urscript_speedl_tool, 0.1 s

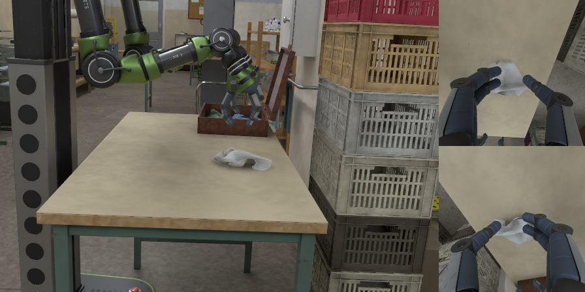R 74 271 1385, 0 100 0, -97 0 25, 36, tips 0 -27 145, 12 26 147, -12 26 147. L 101 272 1604, 1 100 0, 100 -1 5, 36, tips 0 27 146, 12 -26 147, -12 -26 147. Base. Camera 1286, 1 25 97, 100 -5 0

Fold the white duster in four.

speedl(in_tool([-0.004, -0.005, 0.007, -0.02, 0.02, 0.00]), a=5) # right
rq_move(183) # right
set_thumb([0.000, 0.000, 0.000]) # right
set_index([0.000, 0.000, 0.000]) # right
set_middle([0.000, 0.000, 0.000]) # right
speedl(in_tool([-0.007, -0.006, 0.004, -0.02, 0.01, 0.03]), a=5) # left
rq_move(182) # left
set_thumb([0.000, 0.000, 0.000]) # left
set_index([0.000, 0.000, 0.000]) # left
set_middle([0.000, 0.000, 0.000]) # left
set_base([0.000, 0.000, 0.00])
